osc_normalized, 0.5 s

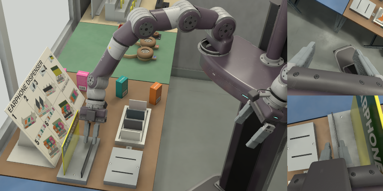R 612 -241 918, 43 41 -80, 69 -72 0, 22. L 327 204 1164, 38 -21 -90, -48 -88 0, 94. Base. Camera 1106 651 1958, -50 -60 -63, -79 61 5

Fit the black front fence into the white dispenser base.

[0.108, 0.080, -0.188, 0.012, -0.003, 0.017, 0.44, 0.000, 0.000, 0.000, 0.000, 0.000, 0.000, -1.00, 0.000, 0.000, 0.000]
